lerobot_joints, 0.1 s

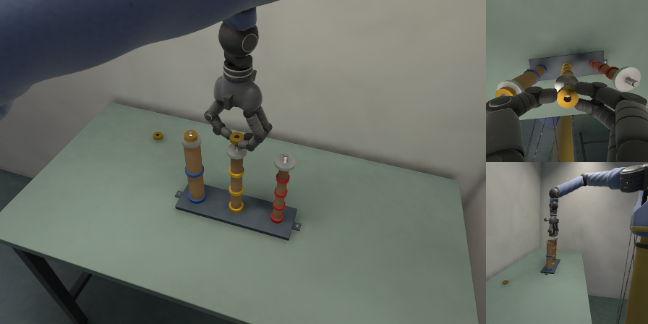R joints 59 128 -90 121 -60 4 -115, 151 -798 277, -1 1 -100, -94 -33 1, 25, tips 0 -26 158, 15 21 160, -15 23 160. Torso joints 828. Base. Camera -330 -358 859, 51 -49 -71, -68 -74 2
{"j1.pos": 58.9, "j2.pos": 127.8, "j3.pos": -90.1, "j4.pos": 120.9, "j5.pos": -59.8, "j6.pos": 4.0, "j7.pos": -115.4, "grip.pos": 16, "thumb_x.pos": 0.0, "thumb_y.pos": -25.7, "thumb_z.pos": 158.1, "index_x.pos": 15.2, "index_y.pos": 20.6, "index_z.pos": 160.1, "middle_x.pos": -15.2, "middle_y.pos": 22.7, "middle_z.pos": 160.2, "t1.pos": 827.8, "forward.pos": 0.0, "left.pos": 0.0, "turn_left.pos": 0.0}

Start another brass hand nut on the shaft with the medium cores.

{"j1.pos": 58.8, "j2.pos": 126.9, "j3.pos": -91.3, "j4.pos": 120.3, "j5.pos": -59.0, "j6.pos": 3.6, "j7.pos": -115.4, "grip.pos": 6, "thumb_x.pos": 0.0, "thumb_y.pos": -21.7, "thumb_z.pos": 156.2, "index_x.pos": 15.2, "index_y.pos": 18.2, "index_z.pos": 159.0, "middle_x.pos": -15.2, "middle_y.pos": 18.4, "middle_z.pos": 158.2, "t1.pos": 827.8, "forward.pos": 0.1, "left.pos": 0.0, "turn_left.pos": 0.0}
